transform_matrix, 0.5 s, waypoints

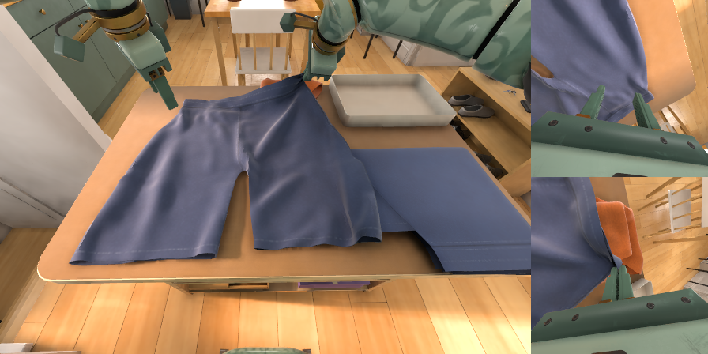R 767 -108 107, 54 11 -83, 84 -3 54, 2. L 616 205 144, 18 0 -98, 76 64 14, 50. Base. Head 0 53. Camera 229 0 378, 61 0 -80, 0 -100 0
right matrix: -0.032 0.841 0.540 0.767 0.993 -0.034 0.113 -0.108 0.114 0.539 -0.834 0.107; gripper: 0.002
left matrix: -0.628 0.756 0.183 0.616 0.769 0.639 0.001 0.205 -0.116 0.141 -0.983 0.144; gripper: 0.050
base: 0.000 0.000 0.000
head: 0.001 0.919

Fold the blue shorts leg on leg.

right matrix: -0.032 0.840 0.541 0.767 0.993 -0.035 0.113 -0.108 0.114 0.541 -0.833 0.105; gripper: 0.003
left matrix: -0.628 0.757 0.182 0.617 0.770 0.639 0.001 0.204 -0.116 0.141 -0.983 0.143
head: 0.001 0.918
